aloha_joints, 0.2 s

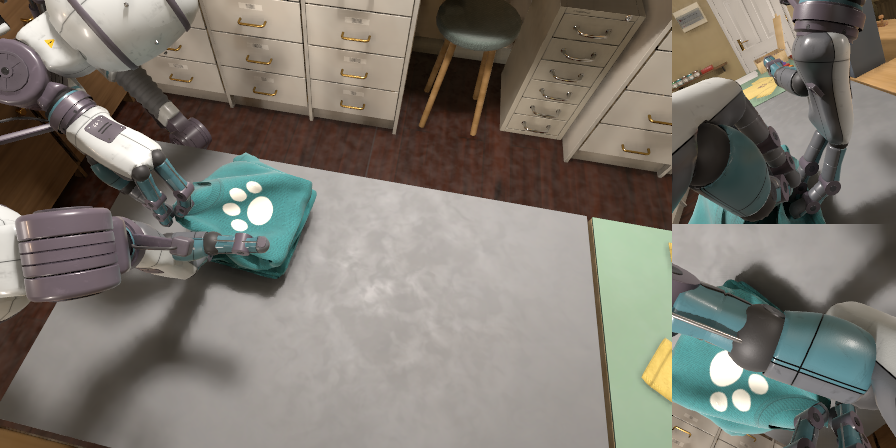R joints 109 49 -61 92 -67 98 -73, 716 -155 140, -46 83 -33, 15 -29 -94, 109, tips 154 1 39, 30 130 153, 6 130 155. L joints 143 4 -101 111 51 -104 129, 685 -198 150, 39 -3 -92, -86 -36 -35, 0, tips 16 -53 150, 29 -57 153, 6 -68 154. Torso joints 280. Base. Camera 1096 -282 694, -32 38 -87, 76 65 0
[2.495, 0.072, -1.769, 1.942, 0.888, -1.808, 2.244, 0.00, 0.016, -0.053, 0.150, 0.029, -0.057, 0.153, 0.006, -0.068, 0.154, 1.911, 0.861, -1.069, 1.611, -1.168, 1.713, -1.269, 0.92, 0.154, 0.001, 0.039, 0.030, 0.130, 0.153, 0.006, 0.130, 0.155, 0.280, 0.000, 0.000, 0.000]

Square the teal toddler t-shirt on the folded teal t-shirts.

[2.495, 0.072, -1.769, 1.942, 0.888, -1.808, 2.244, 0.00, 0.025, -0.077, 0.139, 0.029, -0.039, 0.144, 0.006, -0.059, 0.149, 1.910, 0.860, -1.068, 1.614, -1.166, 1.710, -1.266, 0.92, 0.154, 0.001, 0.039, 0.030, 0.130, 0.154, 0.006, 0.130, 0.155, 0.280, 0.000, 0.000, 0.000]
